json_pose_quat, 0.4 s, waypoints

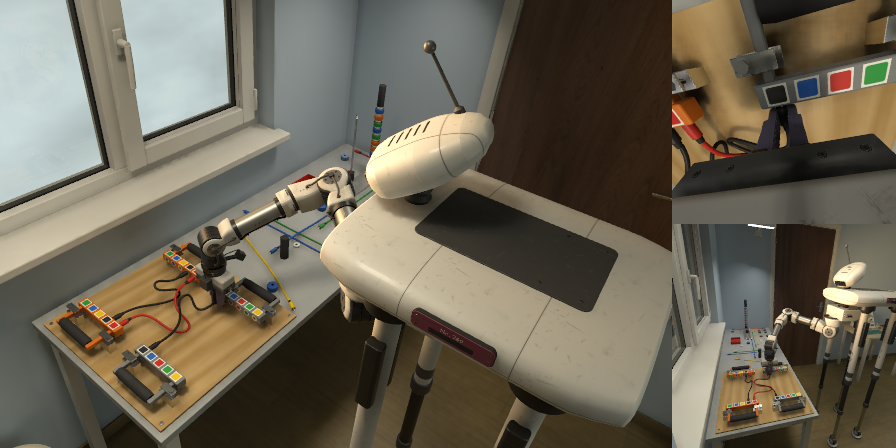R 708 30 46, 0 -2 -100, -100 0 0, 12. Base. Camera -151 743 1155, 44 -67 -60, -80 -60 7
{"arm": {"position": [0.708, 0.030, 0.046], "rotation": [0.007, 0.706, -0.708, 0.004], "gripper": 0.012}, "base": [0.000, 0.000, 0.000]}

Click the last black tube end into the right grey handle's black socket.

{"arm": {"position": [0.710, 0.007, 0.045], "rotation": [0.019, 0.703, -0.710, 0.018], "gripper": 0.000}, "base": [0.000, 0.000, 0.002]}
